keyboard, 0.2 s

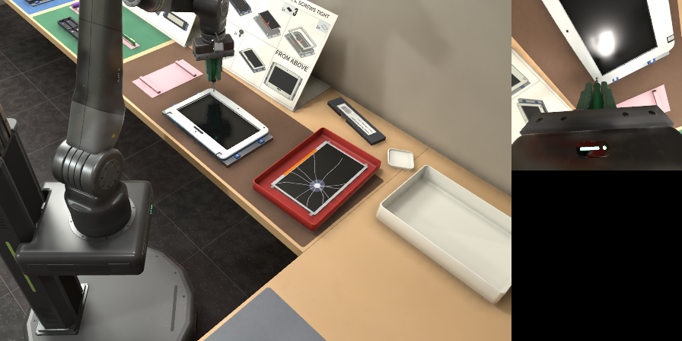R -80 819 1166, 0 100 -1, -95 0 -32, 17. Base. Camera 900, 4 72 69, 100 -5 0

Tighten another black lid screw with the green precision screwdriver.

> a1 s1 e24 x17
